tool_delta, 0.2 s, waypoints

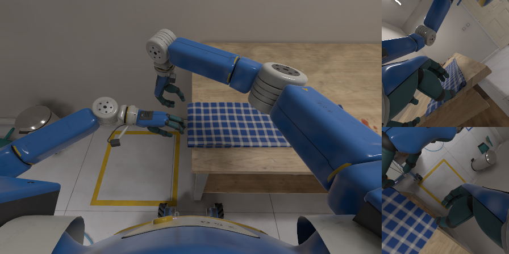R -54 504 431, 58 82 0, -82 58 0, 36, tips 15 21 124, 21 72 125, 4 72 125. L -54 504 291, 58 82 0, -82 58 0, 36, tips 15 -21 124, 21 -72 125, 4 -73 125. Base. Head 0 58. Camera 1443, 0 85 53, 100 0 0

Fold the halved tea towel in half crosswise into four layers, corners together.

R498502503503500500501t500500500i500500500m500500500 L498502503503500500499t499500500i500500500m500501500 B500500500 E500500
